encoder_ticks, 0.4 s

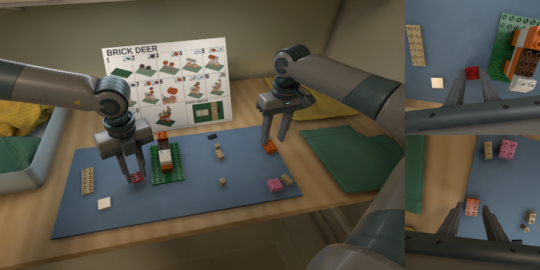R joints 88 59 -89 88 88 -89 19, 634 -454 60, 0 0 -100, -18 98 0, 48. L joints 100 11 -107 101 -84 73 112, 543 -34 46, 0 0 -100, 41 -91 0, 31. Torso joints 583. Camera 94 -183 585, 74 -7 -67, -10 -100 -1
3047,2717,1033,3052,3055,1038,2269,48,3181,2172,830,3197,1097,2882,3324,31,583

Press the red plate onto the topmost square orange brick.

3046,2716,1033,3051,3054,1039,2268,48,3232,2102,902,3004,1195,2983,3069,0,583
